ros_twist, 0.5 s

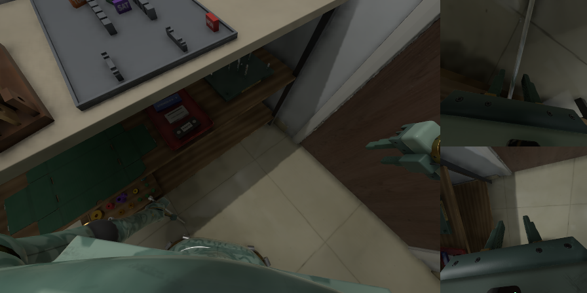R 506 -374 640, 34 0 -94, -60 -77 -22, 40. L 307 337 88, 15 25 -96, -87 49 -1, 36. Base. Head 8 66. Camera 308 8 1000, 40 6 -91, 14 -99 0

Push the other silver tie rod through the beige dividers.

right_twist: {linear: {x: 0.000, y: 0.000, z: 0.000}, angular: {x: 0.00, y: 0.00, z: 0.00}}
right_gripper: {position: 0.040}
left_twist: {linear: {x: 0.000, y: 0.002, z: 0.001}, angular: {x: 0.00, y: 0.00, z: 0.00}}
left_gripper: {position: 0.000}
cmd_vel: {linear: {x: 0.000, y: 0.000}, angular: {z: 0.000}}
head: {pan: 0.00, tilt: 0.00}
